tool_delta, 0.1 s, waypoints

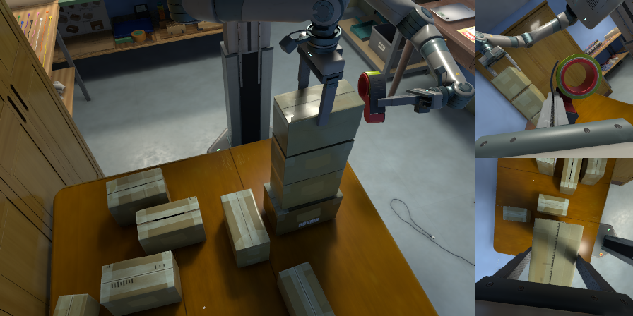R 160 573 640, 1 100 0, -29 0 96, 104. L 424 748 841, -100 0 -8, -7 52 85, 3. Base. Camera 1085, -3 77 64, 100 4 0

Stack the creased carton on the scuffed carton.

R500500508500500501497 L500500500499501500497 B500500500
